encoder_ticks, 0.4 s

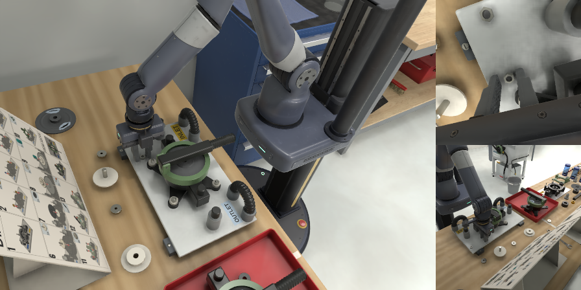R joints 4 45 90 0 45 -94, 509 -29 14, 0 0 -100, -100 0 0, 24. Torso joints 543. Base. Camera 709 546 740, -42 -53 -74, -86 50 13
2092,2560,3078,2050,2556,978,24,543,0,0,2048

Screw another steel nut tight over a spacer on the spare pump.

2092,2562,3078,2050,2554,978,9,543,0,0,2048
